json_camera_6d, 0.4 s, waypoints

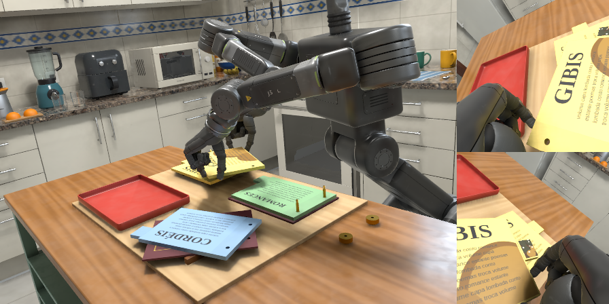R 31 -15 1154, -5 99 15, -86 -12 49, 21, tips 14 22 124, 15 73 126, 7 44 66, -10 41 59, -22 41 53. L -42 51 965, 16 90 40, 85 8 -51, 20, tips 14 -22 125, 14 -68 126, 6 -44 66, -10 -42 59, -22 -41 53. Base. Camera 395, -12 -95 -29
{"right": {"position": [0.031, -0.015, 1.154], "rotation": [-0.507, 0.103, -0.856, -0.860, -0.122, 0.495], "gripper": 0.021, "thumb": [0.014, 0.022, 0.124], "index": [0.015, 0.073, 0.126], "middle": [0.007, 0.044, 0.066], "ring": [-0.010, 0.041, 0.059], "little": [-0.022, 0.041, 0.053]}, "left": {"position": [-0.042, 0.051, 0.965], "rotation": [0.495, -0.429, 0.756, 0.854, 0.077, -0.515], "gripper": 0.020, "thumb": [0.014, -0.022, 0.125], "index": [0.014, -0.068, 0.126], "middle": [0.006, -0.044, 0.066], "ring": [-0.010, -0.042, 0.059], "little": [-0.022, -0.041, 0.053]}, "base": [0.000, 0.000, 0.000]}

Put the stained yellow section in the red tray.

{"right": {"position": [0.031, -0.015, 1.152], "rotation": [-0.507, 0.098, -0.856, -0.860, -0.122, 0.495], "gripper": 0.006, "thumb": [0.018, 0.027, 0.123], "index": [0.016, 0.067, 0.125], "middle": [0.007, 0.044, 0.067], "ring": [-0.010, 0.042, 0.059], "little": [-0.021, 0.041, 0.054]}, "left": {"position": [-0.042, 0.050, 0.967], "rotation": [0.492, -0.434, 0.755, 0.853, 0.066, -0.518], "gripper": 0.004, "thumb": [0.017, -0.028, 0.124], "index": [0.015, -0.063, 0.124], "middle": [0.006, -0.043, 0.067], "ring": [-0.010, -0.041, 0.060], "little": [-0.021, -0.041, 0.053]}, "base": [-0.001, -0.002, -0.111]}
